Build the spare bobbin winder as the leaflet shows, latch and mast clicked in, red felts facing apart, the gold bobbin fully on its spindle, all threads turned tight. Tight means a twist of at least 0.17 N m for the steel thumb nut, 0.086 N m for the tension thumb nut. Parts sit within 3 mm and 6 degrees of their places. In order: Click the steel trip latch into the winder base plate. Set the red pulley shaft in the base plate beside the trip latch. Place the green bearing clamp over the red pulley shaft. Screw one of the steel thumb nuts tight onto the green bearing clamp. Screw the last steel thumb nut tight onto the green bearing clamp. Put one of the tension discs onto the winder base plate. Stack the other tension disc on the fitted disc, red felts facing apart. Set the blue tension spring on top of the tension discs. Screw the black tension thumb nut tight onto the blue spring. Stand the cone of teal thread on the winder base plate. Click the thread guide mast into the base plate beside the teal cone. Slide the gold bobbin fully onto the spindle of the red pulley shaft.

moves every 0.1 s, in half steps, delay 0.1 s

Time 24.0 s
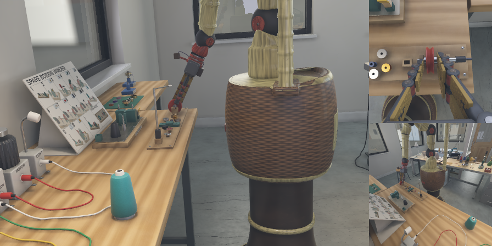C516 R486602693453588504510500600023e543444661

hold
hold
hold
hold
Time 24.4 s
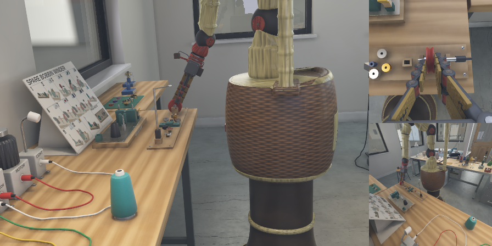C516 R486602693453588504510500600016e543444661

hold
R501498496
hold
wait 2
R501478498
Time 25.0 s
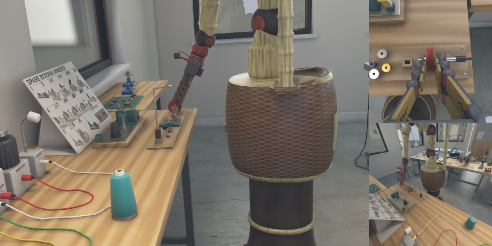C516 R486602692453588504510500600015e543444661

R501458498
R497432497
R494414492
R484404485
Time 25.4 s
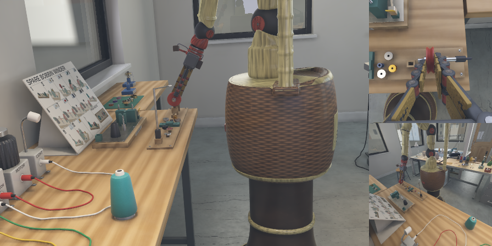C516 R485591692453588505510500600015e545437658

R470406474500500500500
R451420460
R435438445
R425462436
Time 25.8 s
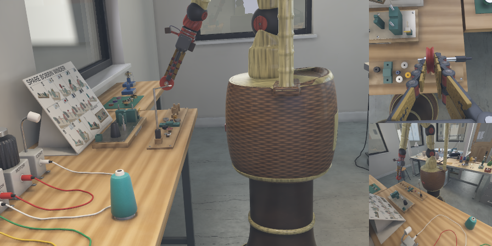C516 R478574685454589505510499599015e549424648

R422482433
R422496433499500502500
R422504433
R424514432
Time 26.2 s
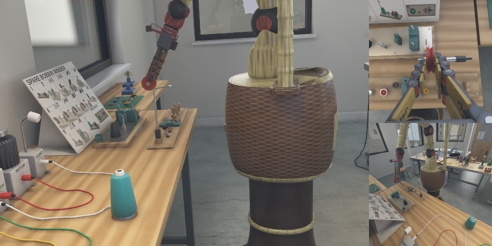C516 R460571671454589506511499599015e543422642

R424518433
R427528437
R434536443
R450546456501500502500
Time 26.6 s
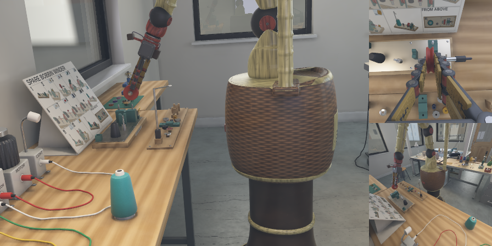C516 R443578656454589505511499599015e531427638

R467550469
R486544485
R499530498
R504514501
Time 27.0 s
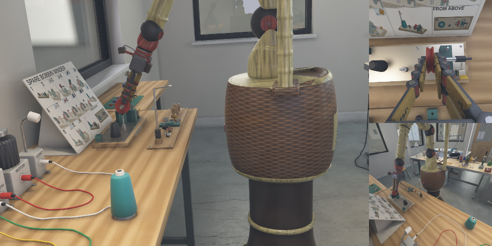C516 R437589650454589506511498599015e525439635

R503502503
hold
hold
hold
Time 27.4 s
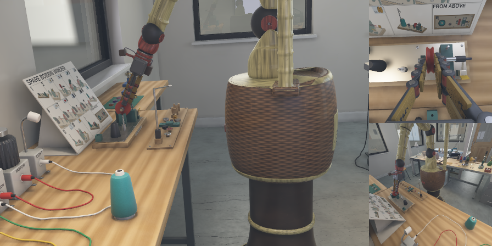C516 R437590651453588506511499599015e526442635

R502496501
hold
R503494503
hold
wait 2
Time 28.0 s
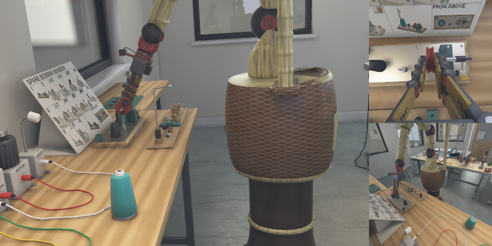C516 R437590651453588506510499599015e526442635

R501500502
R501504502499500502500
R503506503
R505506504
R503506503
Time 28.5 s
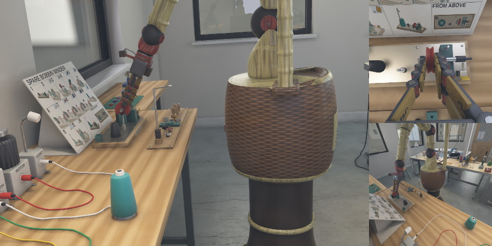C516 R436591651453588506510499599015e526444635

R502504501
R502504501
R502502501
R504502501
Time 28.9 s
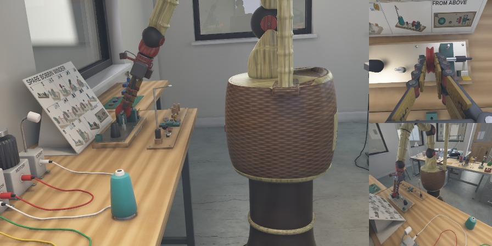C516 R436593651453588506511499599015e526446635

R504502501
R502502501
R504504501
R502496501
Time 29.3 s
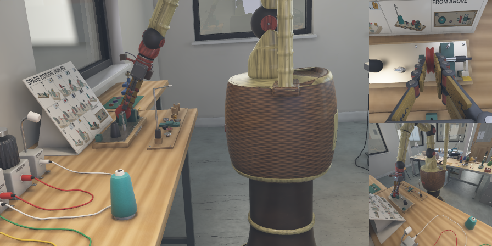C516 R437594651453588506510499599015e526447635

hold
hold
hold
hold
